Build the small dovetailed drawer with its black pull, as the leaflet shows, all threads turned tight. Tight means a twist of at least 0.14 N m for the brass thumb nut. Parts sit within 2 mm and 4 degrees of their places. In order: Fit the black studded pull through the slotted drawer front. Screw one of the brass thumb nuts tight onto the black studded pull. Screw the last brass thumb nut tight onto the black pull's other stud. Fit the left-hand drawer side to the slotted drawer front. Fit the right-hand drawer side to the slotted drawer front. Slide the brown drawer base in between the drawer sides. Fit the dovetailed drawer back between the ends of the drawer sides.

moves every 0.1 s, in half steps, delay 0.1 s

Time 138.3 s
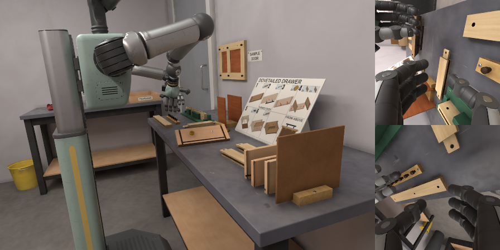C513 R478552597486588546487544411035t500473645i523525646m500525646r477525646e517463499 L483556632528547416481588544030t500525645i523477647m500477646r477477647e398491658

R591524442483504498500
R589522443484504497500
R591522445484506497500e507494474
R592520446484506497500e505492480
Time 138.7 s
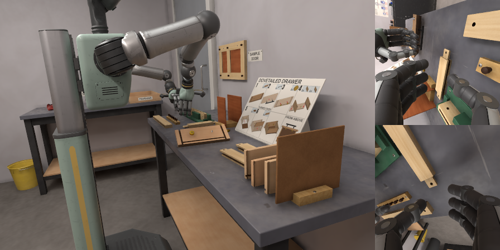C513 R498558584489593535485533407035t500473645i523525646m500525646r477525646e521463491 L483556632528548416481588544030t500525645i523477647m500477646r477477647e398491658

R594520447484504496500
R591520448487504496500
R592518449487504496500
R594518450484504496500
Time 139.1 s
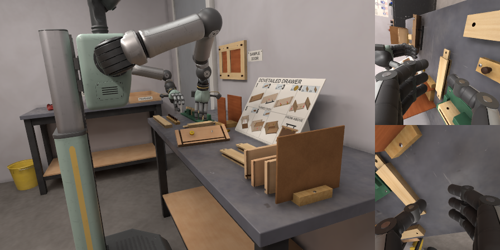C513 R518562573492597525482523404035t500473645i523525646m500525646r477525646e522462486 L483556632528548416481588544030t500525645i523477647m500477646r477477647e398491658

R594520456480506495500
R591522469474508493500
R586522483473508491500
R559524497477506493500
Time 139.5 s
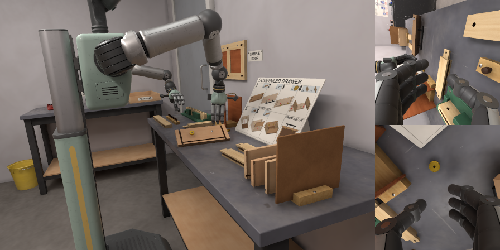C513 R539567563496599510478509403035t500473645i523525646m500525646r477525646e521463490 L483556632528548417481588544030t500525645i523477647m500477646r477477647e398491658

R533526503484504494500
R513518501
hold
hold
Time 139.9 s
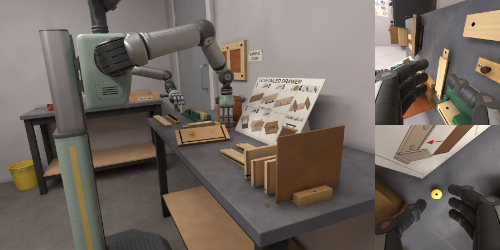C513 R549572563500600498475498403035t500473645i523525646m500525646r477525646e517468503 L483557632528547416481588544030t500525645i523477647m500477646r477477647e398491658

hold
R497512500500502500500t500501500i500499500m500499500r500499500
R497528500t500503499e502534510
R499530499t500507499i500497500m500497500r500497500e503538508
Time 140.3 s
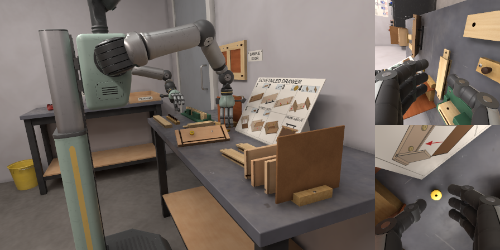C513 R549573563500600498475498403034t500473645i523525646m500525646r477525646e517469503 L483556632528548416481588544030t500525645i523477647m500477646r477477647e398491658

R500524497t500501500i500501500m500501500r500501500e503534506
R498518496500500497500t500504499i500498500m500498500r500498500
R497516497t500498500i500501500m500500501r500501500
hold
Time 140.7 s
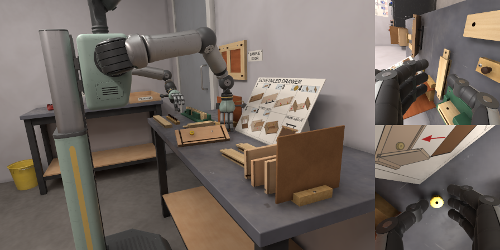C513 R549579563500600498474498403030t500477644i523524646m500524646r477524646e518475503 L483556632528548416481588544030t500525645i523477647m500477646r477477647e398491658

R497502497t500497501
Rt500499501i500499500m500498500r500499500
Rt500503501i500495500m500495500r500495500
Ri500492500m500495500r500492500
Rt500503501i500496501m500495500r500496501
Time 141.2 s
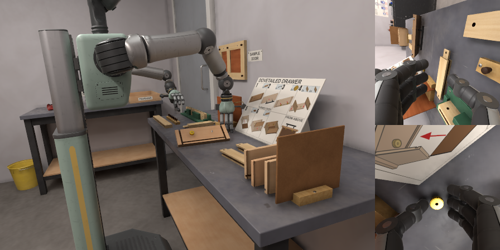C513 R549580564501600498474498403027t500477644i523523646m500522647r477523646e518475503 L483556632528548416481588544030t500525645i523477647m500477646r477477647e398491658

Rt500504500i500496500m500495499r500496500
R497504494t500504500i500496500m500496500r500496500
Rt500505500
R497504494499500501500t500503499i500499499m500499499r500499499
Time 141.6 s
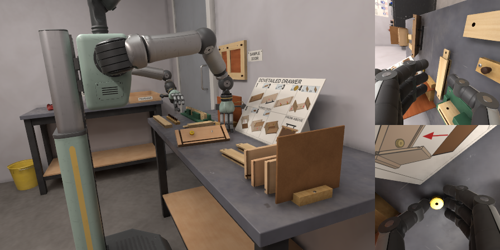C513 R549580564501600499474499403020t500479645i523517647m500517647r477517647e518475503 L483556632528547416481588544030t500525645i523477647m500477646r477477647e398491658

Rt500507497i500498499m500497498r500498499
Rt500512495i500496498m500494497r500496498
Rm500493498
Rt500509497i500496499m500492498r500496499
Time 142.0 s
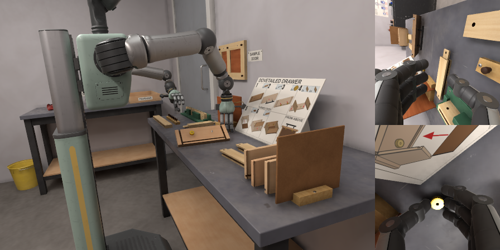C513 R549580564501600498474499403017t500482644i523514645m500517646r477514645e518475503 L483556632528548416481588544030t500525645i523477647m500477646r477477647e398491658

hold
Rm500491498
hold
R497500494 L500498492t500502500i500498500m500498500r500499500
R497484494 L504500466t500503500i500497500m500497500r500497500
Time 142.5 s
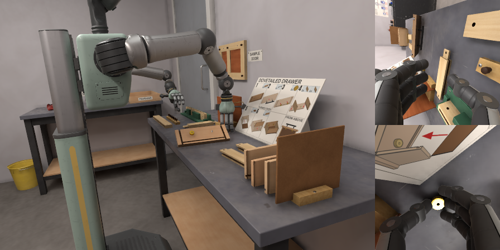C513 R549580564501600498474498403016t500483643i523510644m500517646r477510644e518476504 L483556632528548416481588544030t500525645i523477647m500477646r477477647e398491658

R497468492501498501500 L511504434501504499500
R489458482506488500500t500508498i500499500m500488496r500499500 L514506404
R481454467510476498500 L517508386501504499500
R472444448517460499500 L518508376503506497500
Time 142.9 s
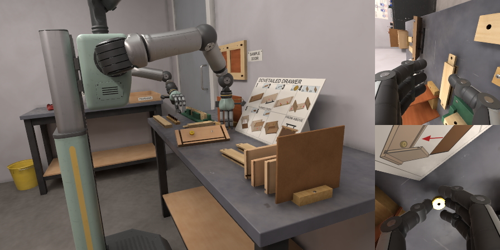C513 R548575562501600499478499402016t500484643i523510644m500518647r477510644e519471500 L485558620526548416483588545035t500527645i523474647m500475646r477474647e396493658

R463434434521448498500i500499500m500487496r500499500 L519508374503506497500
R457436420527436494500 L520510377501504499500e532516497
R449446413529430492500 L518510379500504497500e544518496
R450470412530426484500t500506498 L518508379501506496500e555524493
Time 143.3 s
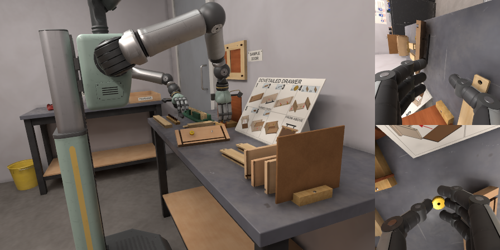C513 R540562549501599515515515402016t500484644i523509644m500518647r477509644e523458472 L490560593523549416485587547035t500527645i523474647m500474646r477474647e400497658

R455490416531424477500i500501501m500489497r500501501e488512343 L520510380503506497500e562528489
R461504418530426476500t500505499m500490497e484550339 L520510380501504499500e570530485
R467508424530430476500t500504499e473572343 L520510380501504499500
R474508433527440476500t500503499i500501500m500491497r500501500 L518510382501504499500
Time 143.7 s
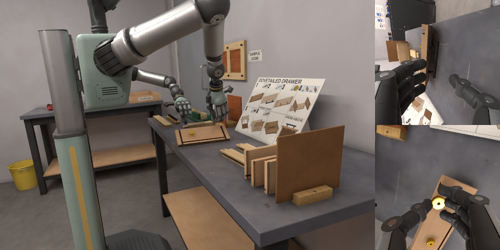C513 R531559532502593538567527431016t500484644i523510645m500518647r477510645e521460437 L495563567520549415489587548035t500527645i523474647m500474646r477474647e412502655

R479508449523452481500t500502499i500502500m500492497r500502500 L516510390501504499500
R482514473515466487500t500501500 L511512413500504497500
R487522496507482493500i500502501m500493498r500502501 L509514443
R492516506501492499500t500505499i500500501m500491497r500500501 L504510474
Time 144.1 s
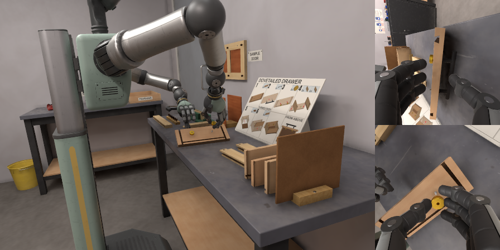C513 R526561521498585553590524464017t500482645i523511645m500517647r477511645e514470415 L499565544517550415491587549035t500527645i523474647m500474646r477474647e428509649

R497504503500498500500t500507498i500499500r500499500
R497498500 L497498500
Rt500505499m500493498
Rt500504499i500501500r500501500
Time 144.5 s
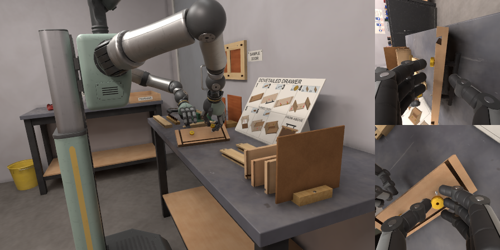C513 R525563522497584554592524467016t500482645i523511646m500517647r477511646e514472416 L500567541517550415492587549035t500527645i523474647m500474646r477474647e430511648

Rt500503499m500494498
Rt500502499m500495499 L500498503
R499498501i500501501r500501501 L499500504
R499498501
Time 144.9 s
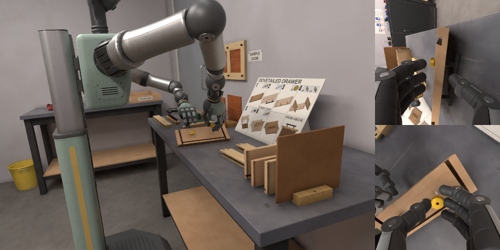C513 R525563522497584554591524467017t500482645i523512646m500517647r477512646e514472416 L500567541517550415492587549035t500527645i523474647m500474646r477474647e430511648

hold
hold
Rm500496499 L502508486t500499500
Rt500502500i500501500r500501500 L506516473501500501500t500495499i500502500m500501500r500502500
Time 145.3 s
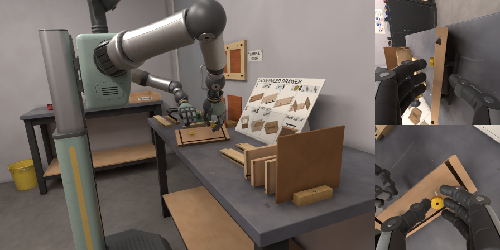C513 R525563522497584554591524467018t500481645i523513647m500517647r477513647e514471416 L500567541518550415492587549035t500527645i523474647m500474646r477474647e430511648

L507516469t500498500r500501500
L506514476t500496499r500502500
Rt500502499 L502508486t500501500m500501500
Lt500501500
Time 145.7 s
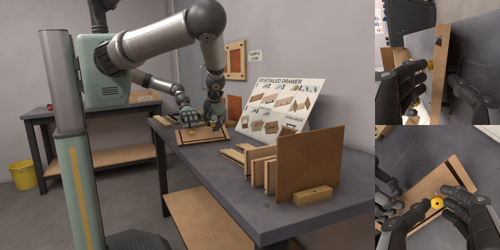C513 R525563522497584554591524467018t500481646i523513647m500517648r477514647e514471416 L502571535517551415491586550032t500524645i523476647m500475646r477475647e435514645

hold
Lt500499500i500502500m500501500r500502500
Lt500495500i500505500m500504500r500505500
Rt500503499 Lt500491500i500508500m500508500r500508500
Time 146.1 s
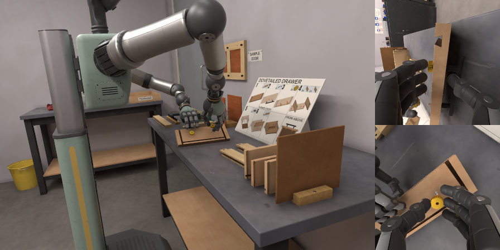C513 R525563522497584554591524467018t500481645i523514647m500517648r477514647e514471416 L502571535517550415491586550031t500525645i523477647m500476646r477477647e435515644

Ri500499500r500499500 Lt500490500m500510500r500510500
Rm500495498 Lt500496500i500505500m500504500r500505500
Lt500501500i500505500m500504500r500505500
Lt500495498i500502499m500501499r500502499
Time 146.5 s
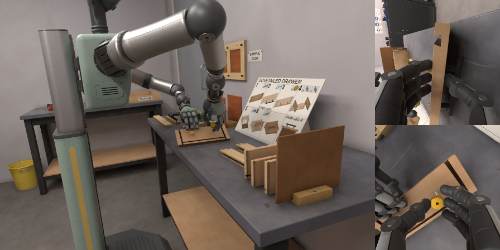C513 R525563522497584554591524467018t500481645i523513647m500516647r477513647e514471416 L502571535517551415491586550017t500518645i523484647m500484646r477485647e435515644

Rm500496499 Lt500485494i500506498m500506498r500507498
Lt500475489i500510496m500511496r500511496
Ri500501500 Lt500474487i500512495m500512496r500512495
Rr500501500 Li500513495r500513495
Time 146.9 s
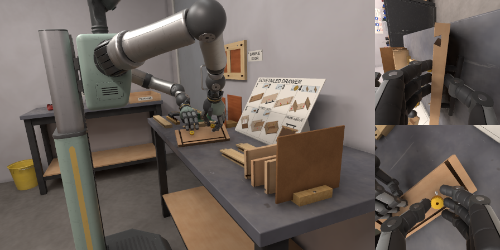C513 R525563522497584554591524467018t500481645i523513647m500517647r477513647e514471416 L502571535517551415491586550013t500516644i523486646m500486646r477486646e435515644

Rt500502500m500496499 Lt500476488m500512496
hold
Lt500477488
Rt500503499
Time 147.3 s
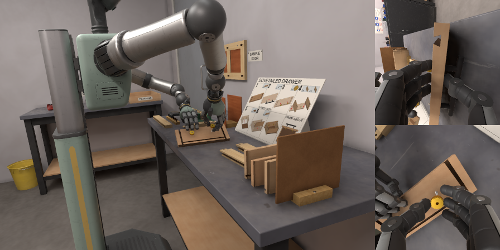C513 R525563522497584554591524467018t500481646i523514647m500517647r477514647e514471416 L502571535517551415491586550012t500516644i523486646m500486646r477486646e435515644

R499500501t500502499
R497506506
R496514510501498501500 Lt500478489i500512495
R498516511
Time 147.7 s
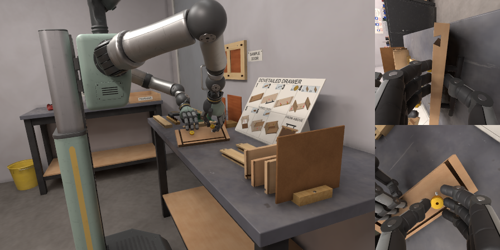C513 R525565523497584554591524468018t500481646i523514647m500517647r477514647e515472417 L502571535517551415491586550012t500516644i523486646m500486646r477486646e435515644

R499514510501500501500
R497508506t500503499
Rr500499500
R497498500500500500500
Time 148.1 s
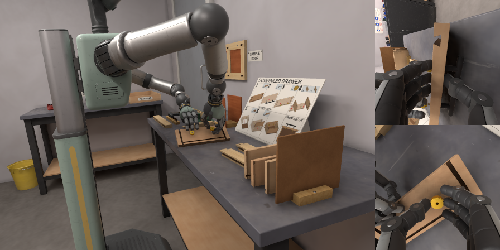C513 R525567525496584554591525468018t500481645i523514647m500517647r477514647e516473419 L502571535517551415491586550012t500516644i523486646m500486646r477486646e435515644

Ri500499500
hold
R500500500500498500500
R500502503501496501500
Ri500501500r500501500
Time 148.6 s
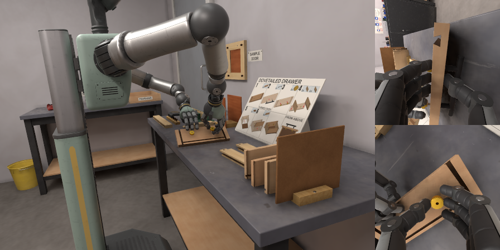C513 R525568525495584554592526469018t500481645i523513647m500517648r477513647e516473419 L502571535517551415491586550012t500516644i523486646m500486646r477486646e435515644

R497502503
R496504502
R496504502
R497502503
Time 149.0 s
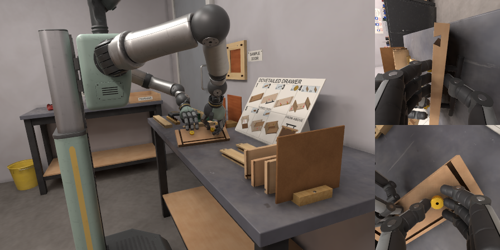C513 R525569526494583555592526470018t500481645i523514647m500517648r477514647e517474420 L502571535517551415491586550012t500516644i523486646m500486646r477486646e435515644

R497502503i500499499r500499499
Rm500495498
Rt500503499i500499500
Rt500504499i500499500m500494498r500499500
Rt500506498m500493498r500499500
R497500500500508503500
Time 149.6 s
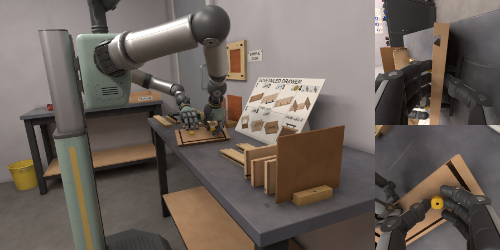C513 R525569526494583555592526470017t500481645i523513646m500516647r477512646e517474420 L502571535517551415491586550012t500516644i523486646m500486646r477486646e435515644

R497498500496540526500m500494498
R499498501488576552500t500504499e508500512
R499500501485594562500m500494498
R499498501485598564500
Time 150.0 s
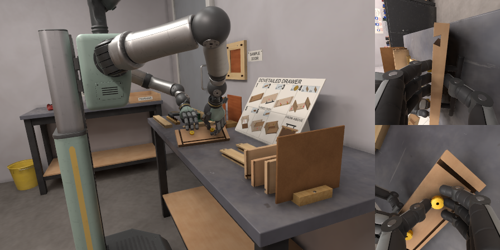C513 R525569526494584553573541445017t500482645i523512646m500517647r477512646e518475421 L502571535517551415491586550012t500516644i523486646m500486646r477486646e435515644

R497498500486598566500
R499498501486596563500t500503499e506508508
R499500501485596564500
R499498501486598566500r500501500
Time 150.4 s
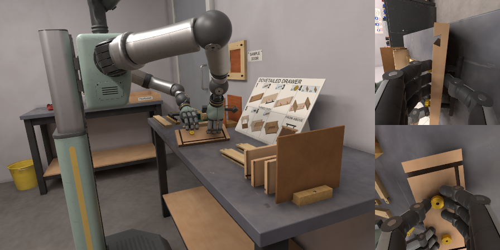C513 R525569526490586550494550414017t500482645i523512646m500517647r477512646e519477422 L502571535517551415491586550012t500516644i523486646m500486646r477486646e435515644

R497500500485598564500
R500500500485598564500e501514499
R500498500486598566500t500504499
R500498500486598566500m500493498r500499500
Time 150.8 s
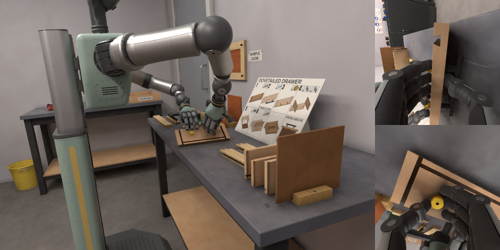C513 R525569526485585551420519444017t500482645i523512646m500517647r477512646e519480422 L502571535517551415491586550012t500516644i523486646m500486646r477486646e435515644

R499500499485598564500t500505499
R497500500486596563500e497514489
R497498500486596563500m500494498
R499498499486598566500t500504499
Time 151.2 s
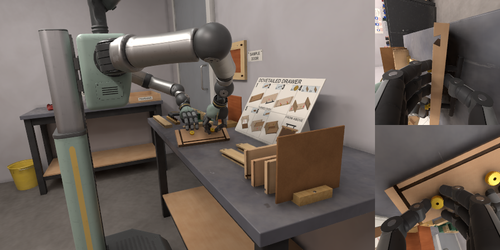C513 R525569526482582554405471513017t500482645i523512646m500517647r477512646e517485419 L502571535517551415491586550012t500516644i523486646m500486646r477486646e435514644

R499500499486598566500t500503499m500495498r500501500
R499500499486598566500t500502499i500501500
R497500500486596566500e495514490
R497500500486598566500m500496499 Le504496501
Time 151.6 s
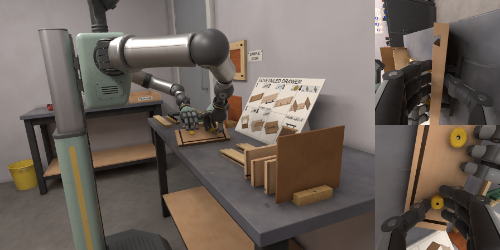C513 R526569526484579559461441570017t500481645i523512646m500517647r477512646e515489415 L502571535517551415491586550012t500516644i523486646m500486646r477486646e435514644

R497498500485598564500t500504499i500499500m500494498
R497498500485598564500t500506498m500493498r500499500
R496500499486598566500t500508498i500498500m500492498r500498500 Lt500479490i500511496m500512495
R497498500487596564500
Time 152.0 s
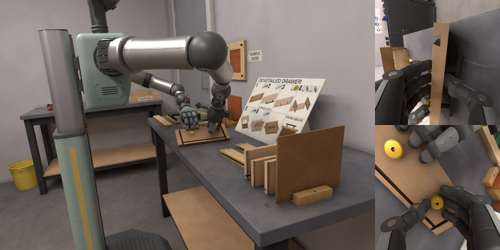C513 R525569526489579560546450574017t500481645i523512646m500516647r477512646e514491413 L502571535517551415491586550012t500516644i523486646m500486646r477486646e435514644

R497498500486596563500t500506498m500493498
R497498500486592560500t500504499m500495499r500500499e505504507
R497498500492558539500t500501500m500498500r500501500
R499498501496522516500t500499500i500501500m500500499
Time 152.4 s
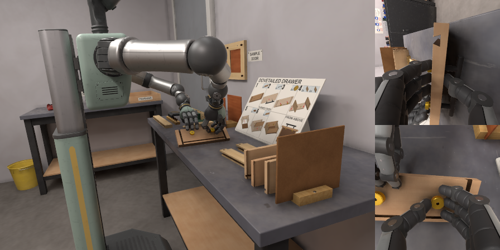C513 R525569526494581558597491523017t500482645i523511646m500517648r477511646e514493413 L502571535517551415491586550012t500516644i523486646m500486646r477486646e435514644

Rm500500499r500502501
Rt500499499i500502500m500501499
Ri500502500m500501500r500502500
Rt500497500i500504500m500503500r500504500
